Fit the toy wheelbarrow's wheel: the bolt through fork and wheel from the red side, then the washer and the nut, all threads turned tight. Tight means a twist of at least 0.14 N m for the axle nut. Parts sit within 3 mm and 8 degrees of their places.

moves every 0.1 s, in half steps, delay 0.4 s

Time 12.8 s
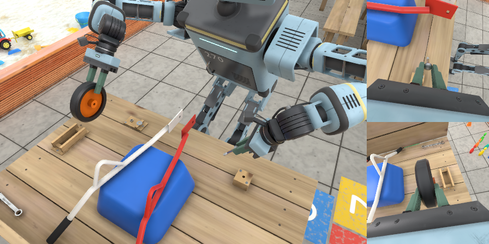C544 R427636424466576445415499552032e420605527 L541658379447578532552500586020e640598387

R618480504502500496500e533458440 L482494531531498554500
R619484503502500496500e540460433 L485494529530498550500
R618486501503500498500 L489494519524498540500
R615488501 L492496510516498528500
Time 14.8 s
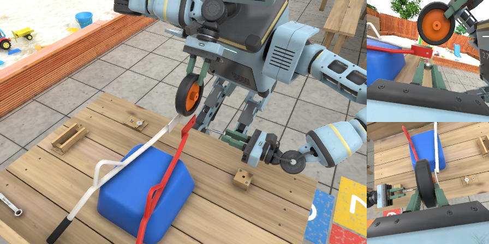C544 R508624416470582451415500552032e455581478 L533657392414499552552500586020e644619386

R490548499e491518497 L472500516504496507500
R497558499e493522493 L485500510
R500558500e493522493 L495500503501500502500
R502546499
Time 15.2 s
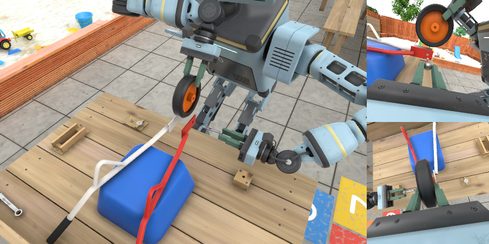C544 R505625416470582451415500552032e454582479 L530657394414496551551500586020e642619385

R500530500
R500512500
R501502502
hold
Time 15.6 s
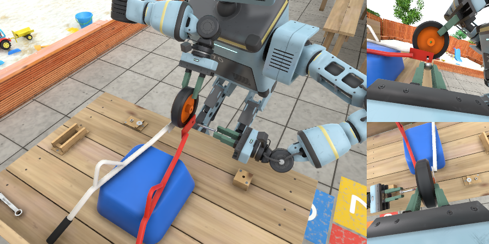C544 R505638416470582451415499552032e452587477 L527657396413493550550500587020e639620383

hold
hold
hold
hold
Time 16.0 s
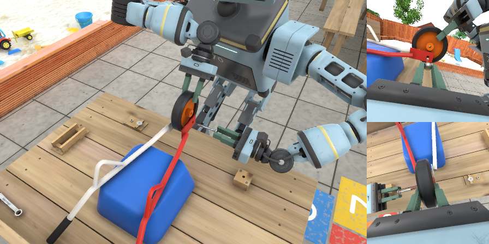C544 R505640416470582451415499552032e452589477 L527657396414493550550500587020e639620383

R502500499 L495500503501500502500
R506502498499498503500 L488500508502500503500
R504508499 L485500510502502503500
R502514499 L487500509502502503500
R500520500
R498530501 L497502502
R497542499504500499500 L499502498
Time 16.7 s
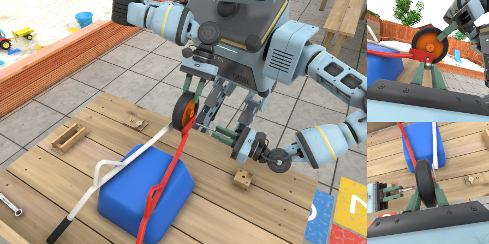C544 R505641416469582451414498551032e453589476 L525657397414491550550500587020e638621382

R496544498 L498502497500500500500
R497534499 L499500498
R498524501
R498518501
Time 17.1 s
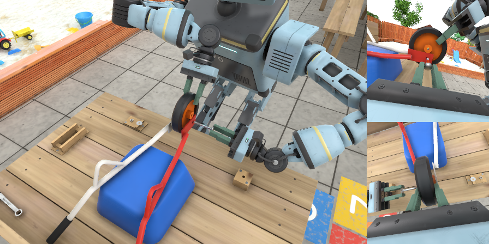C544 R506644416470580449414500551032e452590476 L524657398414490550551500586020e635621381

hold
hold
hold
hold
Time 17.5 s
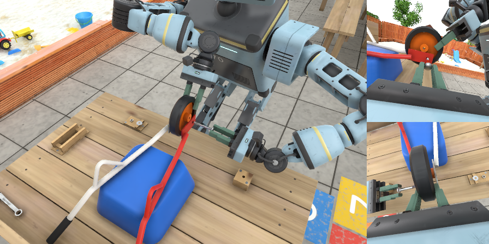C544 R506648416470580449414500551032e452593475 L524657398414490550551500586020e635621381

hold
hold
R498506501
R497504502
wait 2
R501504502
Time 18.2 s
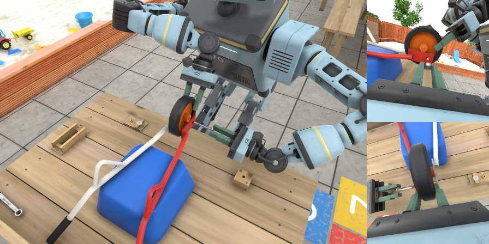C544 R505649415470581449414500551032e452593474 L524657398414490550551500586020e635621381

R502504503
R503506505
R502506503
R502506503
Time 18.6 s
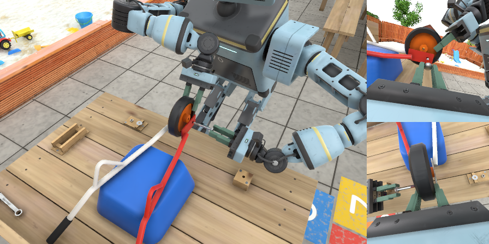C544 R505649416470582451414499551032e452593474 L524657398414490550551500586020e635621381

R502506503
hold
hold
hold
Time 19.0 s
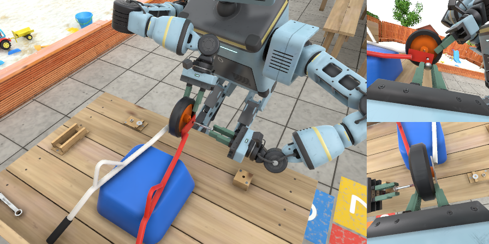C544 R506651416470582451414499551032e452594474 L524657398414490550551500586020e635621381

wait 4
R503502505
R507504510
R508510512
R508512512
R507516510
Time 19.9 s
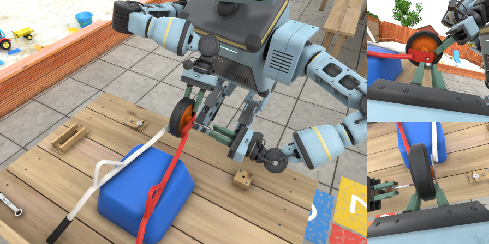C544 R506652417470582451414499551032e452594474 L524657398414490550551500586020e635621381

R504518507
R503514505
R501508502
hold
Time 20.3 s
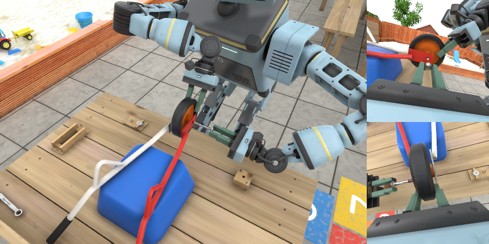C544 R507654419470582451414499551032e453595473 L524657398414490550551500586020e635621381

R500500500
hold
hold
hold
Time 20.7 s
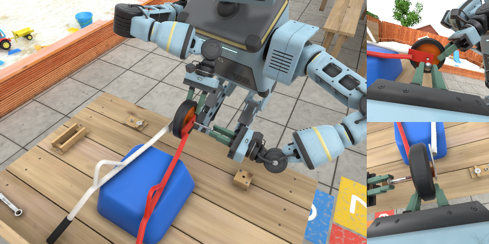C544 R508657420470582451414499551032e453597472 L524657398414490550551500586020e635621381

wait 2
L497500502
L493500504
L490500507
L489500505
L491500504
L492500505
hold
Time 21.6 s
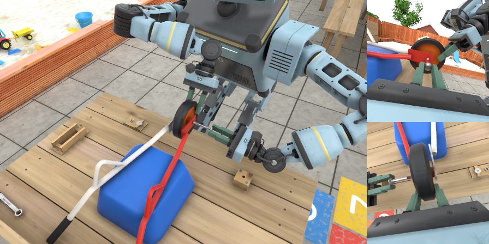C544 R508657420470582451414499551032e453597472 L523657398414490550551500586020e635621381

L498500501
hold
hold
L492500505
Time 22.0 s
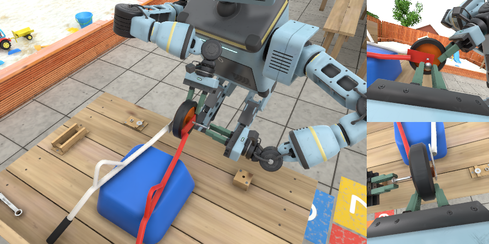C544 R508657420470582451414499551032e453597472 L521657400414490550551500586020e633622380

L483500511
L476500514
L470500517
L470500520
L472500519
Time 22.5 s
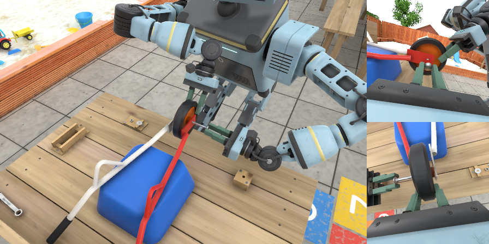C544 R508657420470582451414499551032e453597472 L520657400414490550551500586020e632622380

L478500514
L485500510
hold
hold
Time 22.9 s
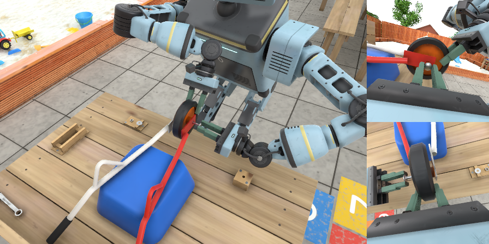C544 R508657420470582451414499551032e453597472 L513657404414490550551500586020e627623378

L500500500
hold
L498500501
L497500502497500495500
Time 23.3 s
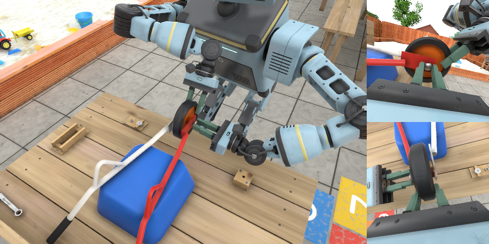C544 R508657420470582451414499551032e453597472 L511657406414490550551500586020e624624377

L493500504493502490500
L492500505493502490500
L492500505493500490500
L497500502497500492500
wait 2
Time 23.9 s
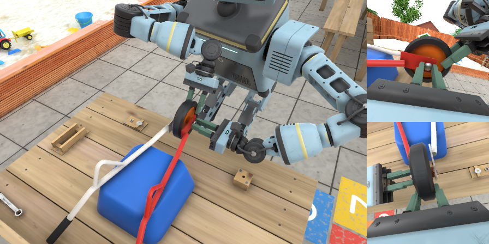C544 R508657420470582451414499551032e453597472 L510657406414495551551501586020e624622377

R500500500500500500518
hold
hold
hold
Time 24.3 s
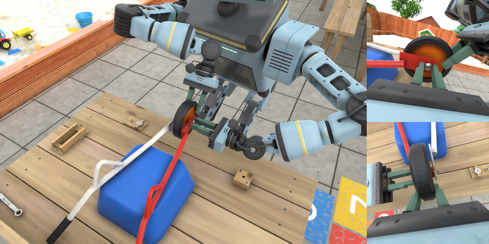C544 R508657420470582451414499551032e453597472 L509657407414500551551500586020e624620376

R501498502
R505484511
R512466521
R513448534
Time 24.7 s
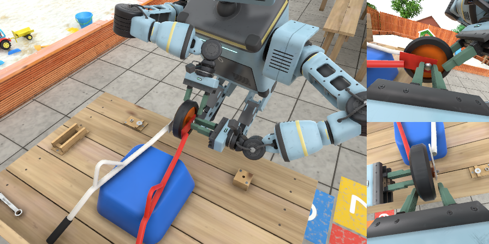C544 R508657420470582451414499551050e453597472 L509657407414500551551500586020e624620376

R505444544
R465462549502500499500
R423490551506500498488 L498500501
R404520539513500494500
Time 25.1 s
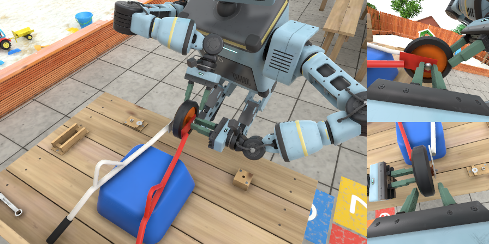C544 R510652423470582451414499551050e453595473 L509657407414500551551500586020e624620376

R403542523520502487500
R407558511527502482500 L500500500
R411566503531500482500
R415568501533500481500e462550551
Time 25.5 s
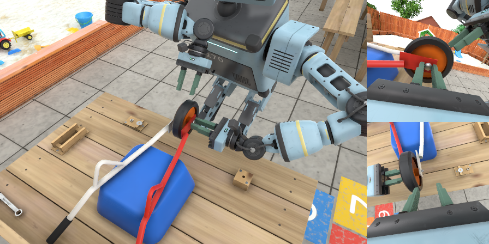C544 R500646434471583453414498551038e445591482 L509657407414500551551500586020e624620376

R413568499533502481500e469546544
R413568499533502481500e477544534
R419566501530500480500e487538520
R436550501523500485500e494530509
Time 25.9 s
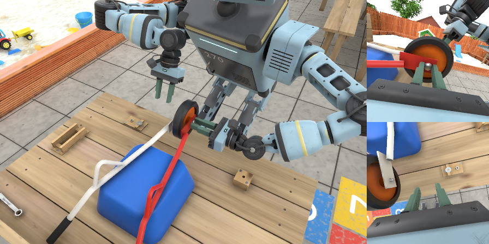C544 R480659436482594472414499551038e430602498 L509657407414500551551500586020e624620376

R458530501516500492500
R479516502508500497500
R494504499
R500500500500500500500
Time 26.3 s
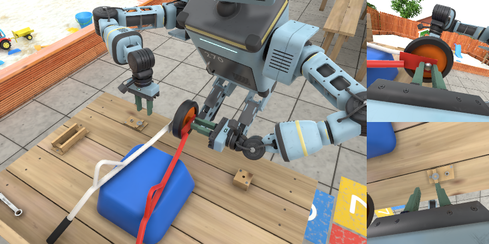C544 R462673436497600495414500552038e425612505 L509657407414500551551500586020e623620376

hold
hold
hold
hold
R498512501500500500493
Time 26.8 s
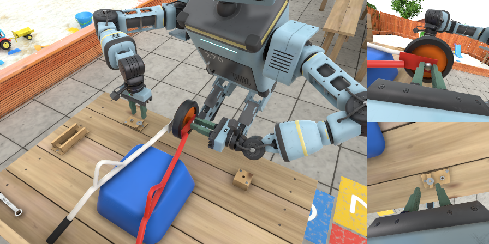C544 R458676437500600501414500552038e424614506 L509657407414500551551500586020e623620376

R495526503
R493538504
R491542504
R495538503
R498528501
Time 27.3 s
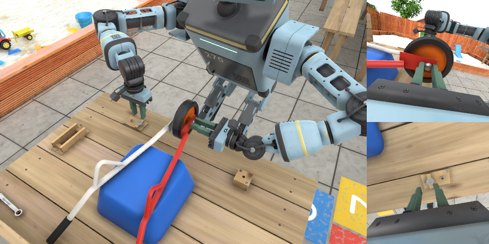C544 R458678437500600501414500552031e424615506 L509657407414500551551500586020e623620376

R500520500
R500514500
hold
hold
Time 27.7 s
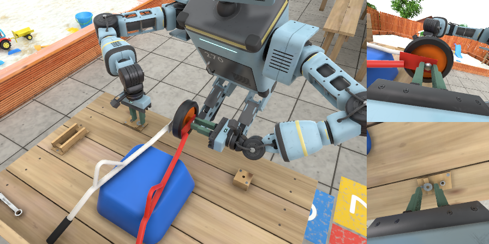C544 R457686437500600501414500552031e424619506 L509657407414500551551500586020e623620376

hold
hold
hold
hold
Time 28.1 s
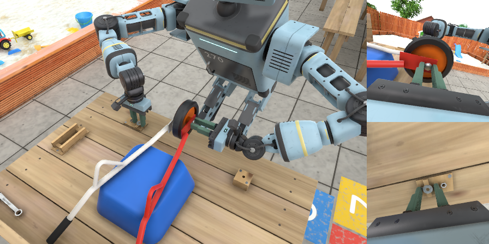C544 R457688438500600501414500552031e424621506 L509657407414500551551500586020e623620376

hold
R500500500500498500490
hold
hold
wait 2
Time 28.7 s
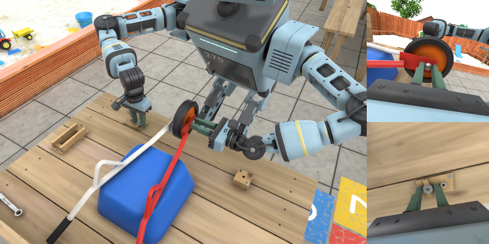C544 R457688438500600501414500552031e424621506 L509657407414500551551500586020e623620376

hold
R502478499499502498500
R507456496495506492500
R523450487486518476500
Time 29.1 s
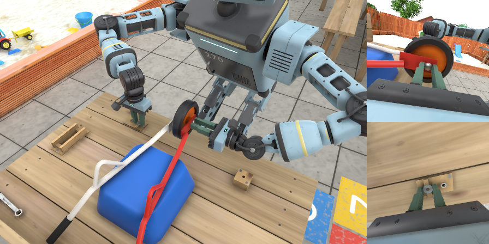C544 R457688438500600501414500551024e424621506 L509657407414500551551500586020e623620376

R537456480481530460500e489506534
R544466476480534451500e488518539
R545472473481534446500e489528541
R544476476484534443500e492540539
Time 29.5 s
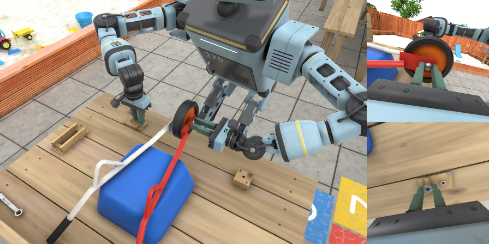C544 R457683437502600499415503553024e423619508 L509657407414500551551500586020e623620376

R541472475487532444500e496542534
R544474476490530442500e498544530
R541472475491528439500
R540472476494524437500
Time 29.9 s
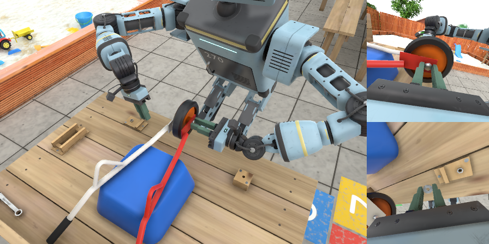C544 R466676432534592481437537568024e421623515 L509657407414500551551500586020e624620376

R538470477497520437500
R541470478499518436500
R539470479500516435500
R537470480500512435500
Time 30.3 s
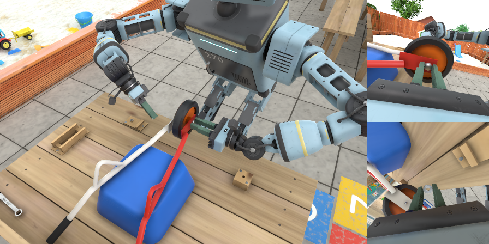C544 R476670427563568463477562575024e421632522 L509657407414500551551500586020e624620376

R536470481501508437500
R526476485501504451500
R516484492501500468500
R509490496499500484500
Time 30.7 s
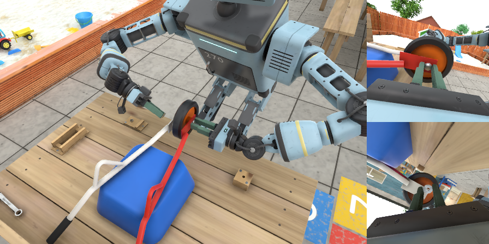C544 R484663422581533452519564575024e424646524 L509657407414500551551500586020e624620376

hold
hold
R500502500500500500500
hold
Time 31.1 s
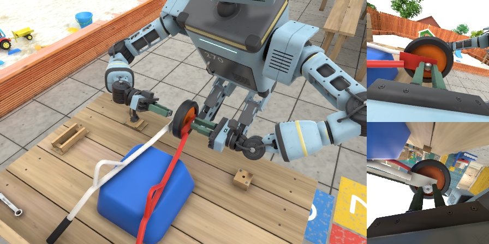C544 R490657419586502449543551575024e430659523 L509657407414500551551500586020e624620376

R500500500
hold
hold
hold
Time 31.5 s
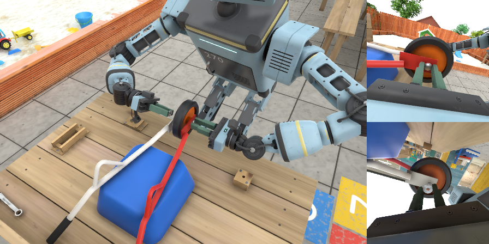C544 R490657418586500448544550574024e430660523 L509657407414500551551500586020e623620376

R506502498
R514502496500498500500
R520502494e501496487
R522502493500498500500
R519502492
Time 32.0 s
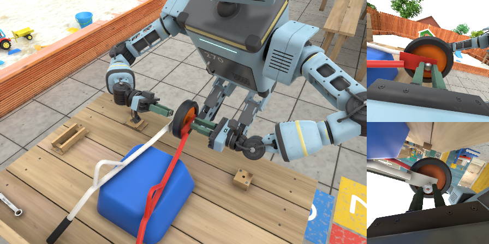C544 R490657418586500448544550574024e430660523 L509657407414500551551500586020e624620376

R514502493
R511500495
R509500496
R505502497
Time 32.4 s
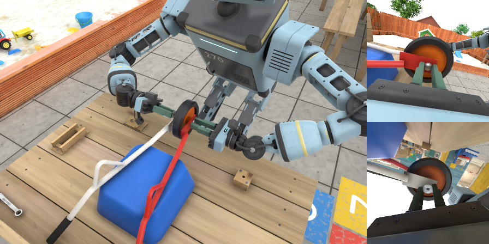C544 R494658417586500450543550575024e431659521 L509657407414500551551500586020e623620376

R503502498
hold
hold
hold
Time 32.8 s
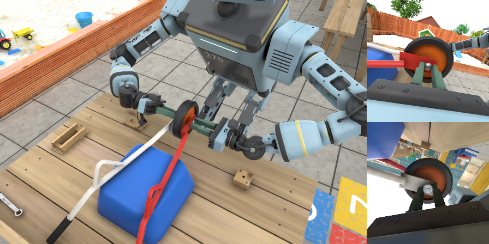C544 R497658416587500450543550575024e431660519 L509657407414500551551500586020e623620376

R503500498
R505500497
hold
R504500499500498500508
hold
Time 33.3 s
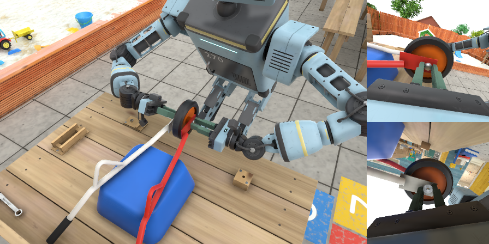C544 R497658416586500450543550575024e432660518 L509657407414500551551500586020e623620376

hold
hold
hold
hold
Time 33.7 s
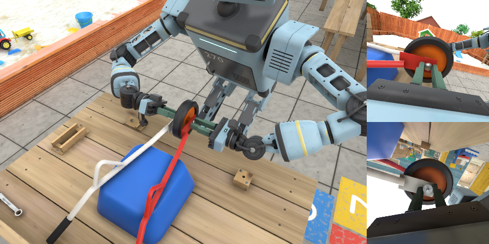C544 R498658416587500450543550575031e432660518 L509657407414500551551500586020e624620376

hold
hold
R489498505
R473500513499500503495
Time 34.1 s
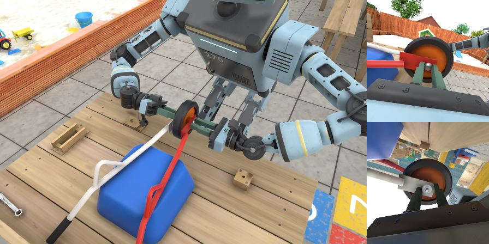C544 R498658416587500450543550575031e432660518 L509657407414500551551500586020e624620376

R453510526505500518500
R443518533507500536500
R442524531509498549500
R448528530513494556500
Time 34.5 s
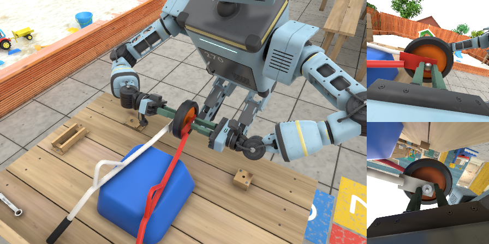C544 R497658416587500450543550575032e432660518 L509657407414500551551500586020e624620376

R448530527515492559500e470412505
R447530528513492561500
R443528530515490559500
R444528532517488558500
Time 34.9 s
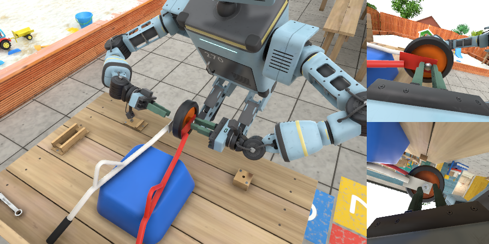C544 R486662422584523451530556578026e425650525 L509657407414500551551500586020e624620376

R444528532519486557500
R443526530519484557500
R442524531520484556500
R442524531522482555500e502454474
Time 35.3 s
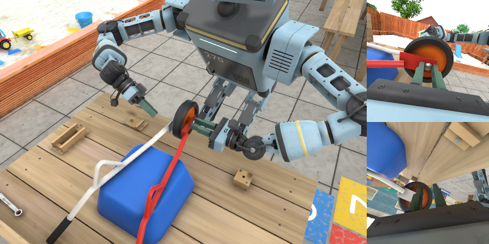C544 R474668428568562461500553585026e420633526 L509657407414500551551500586020e624620376

R442522531525482553500e505456471
R443520530524482551500e509464466
R456514524521486539500
R470508517515490526500
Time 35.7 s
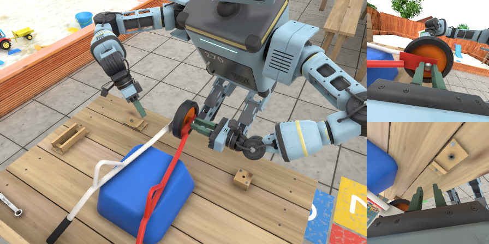C544 R462674435538590478470535589026e420623522 L509657407414500551551500586020e624620376

R485504510
hold
R500500500500500500500
hold
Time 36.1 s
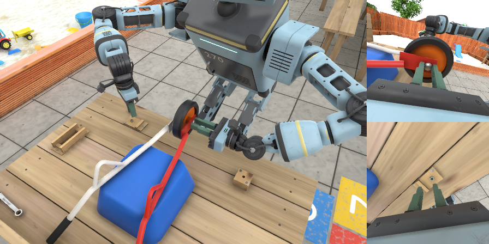C544 R450678442506600497451505587026e421615516 L509657407414500551551500586020e624620376

hold
hold
hold
hold
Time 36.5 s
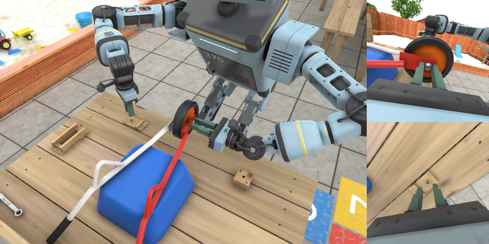C544 R448679443500600500449500586026e421614515 L509657407414500551551500586020e624620376

hold
hold
hold
hold
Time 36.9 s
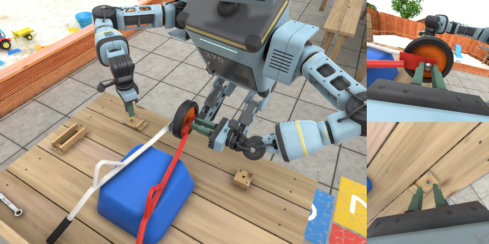C544 R448679443500600500449500586026e421614515 L509657407414500551551500586020e624620376

hold
hold
hold
hold
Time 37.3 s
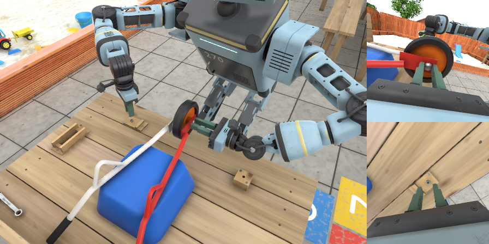C544 R448679443500600500449500586026e421614515 L509657407414500551551500586020e624620376

hold
hold
hold
hold
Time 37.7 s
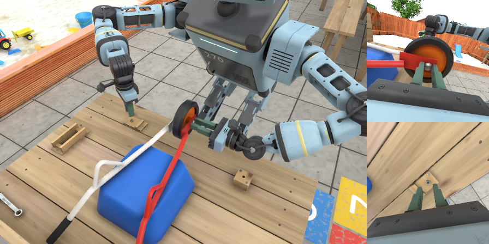C544 R448679443500600500449500586026e421614515 L509657407414500551551500586020e624620376

R500512500500500500496
R500524500500502500500
R501534502
R500536500500502500500
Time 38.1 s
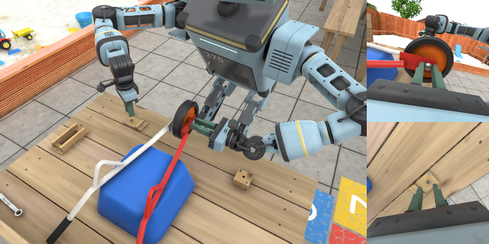C544 R448679443500600500449500586026e421614515 L509657407414500551551500586020e624620376

R500534500
R498526501
R500518500
R500512500
